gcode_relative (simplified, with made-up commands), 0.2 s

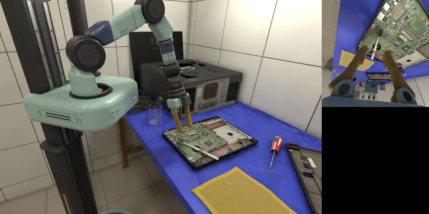R 305 196 872, 30 -11 -95, 42 91 3, 40. Camera 386 -390 1235, -26 86 -44, 96 30 1

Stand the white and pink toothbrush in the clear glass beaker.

G91 G1 X-3.4 Y6.3 Z-4.1 A-2.0 B-0.4 C1.3 S40.5
